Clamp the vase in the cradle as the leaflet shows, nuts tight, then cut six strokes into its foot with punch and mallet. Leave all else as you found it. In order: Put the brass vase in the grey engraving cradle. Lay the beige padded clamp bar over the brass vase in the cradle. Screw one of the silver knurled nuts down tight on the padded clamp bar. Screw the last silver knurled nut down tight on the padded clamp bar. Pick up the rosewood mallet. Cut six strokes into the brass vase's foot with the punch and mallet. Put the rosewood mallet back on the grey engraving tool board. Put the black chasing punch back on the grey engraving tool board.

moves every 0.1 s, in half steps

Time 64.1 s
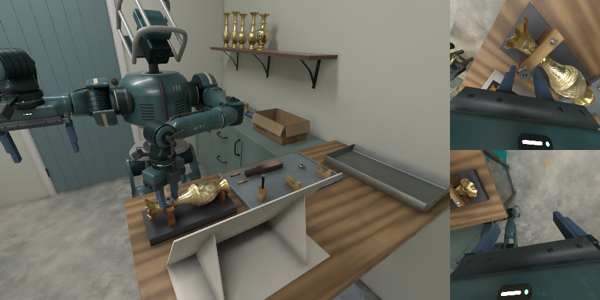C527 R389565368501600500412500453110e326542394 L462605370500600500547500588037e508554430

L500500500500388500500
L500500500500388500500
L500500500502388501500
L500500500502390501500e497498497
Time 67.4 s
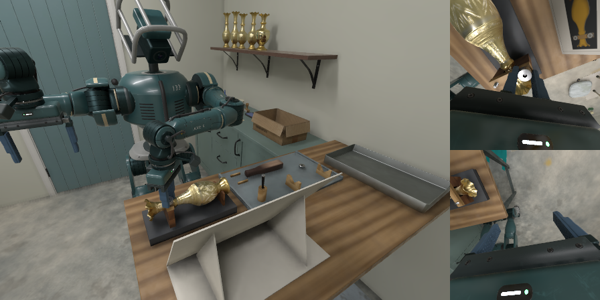C527 R389565368501600500412500453110e326542394 L462605370500600500471500404027e507554430

L500500500499608502500
L500500500500608500500
L500500500500606500500
L500500500500606500500e501496498
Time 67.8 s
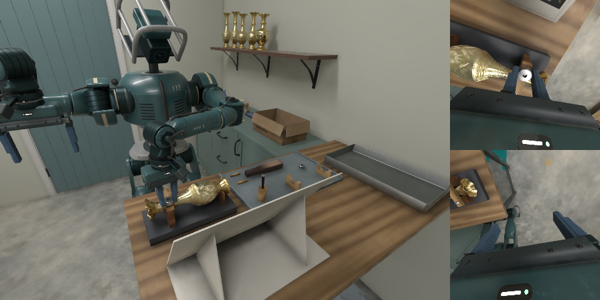C527 R389565368501600500412500453110e326542394 L462605370500600500412500452027e507554430

L502500501500606500500
L502500501499606502500
L502500501499606502500
L502500501500606500500e503498500
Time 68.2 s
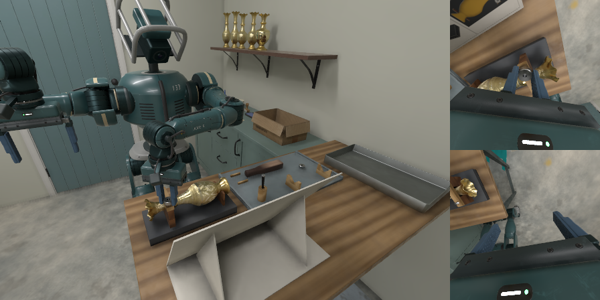C527 R389565368501600500412500453110e326542394 L461605370500600500404500526027e507554430

L502500501500606500500
L502500501500608500500
L502500501500608500500e501498498
L502500501500606500500
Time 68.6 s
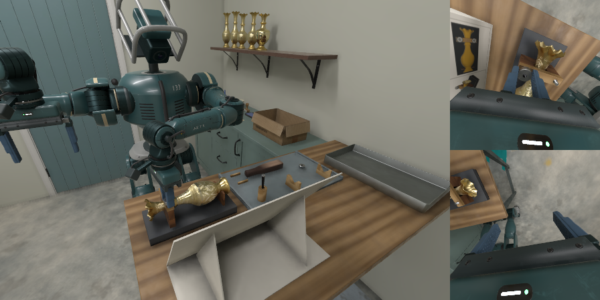C527 R389565368501600500412500453110e326542394 L461605370500600500450500586027e507553430

L502500501500606500500
L503500500500606500500
Re499500502 L503500500500606500500e502496501
L503500500500606500500
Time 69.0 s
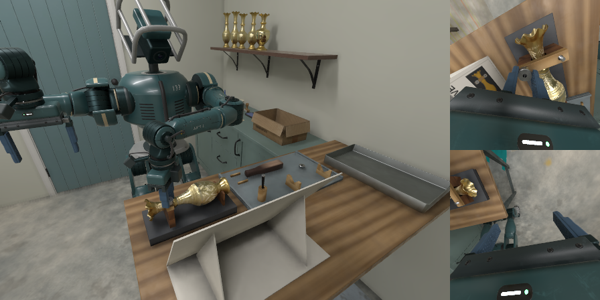C527 R389565368501600500412500453110e326542394 L461605370500600500524500597027e507553430

L503500500500604500500
L503500500500586500500
L503500500500562500500
L503500500500548500500
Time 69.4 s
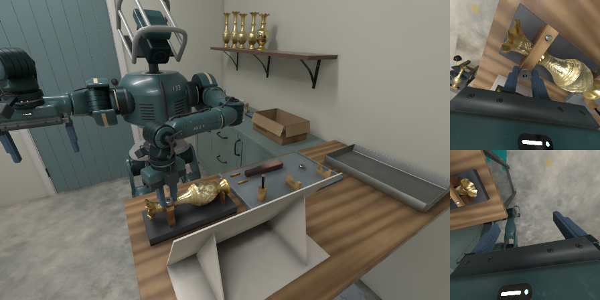C527 R389565368501600500412500453110e326542395 L461605370500600500572500569027e507554430

Re500502500 L503500500500544500500e502494501
L503500500500542500500
L503500500500542500500
L501500498500534500500
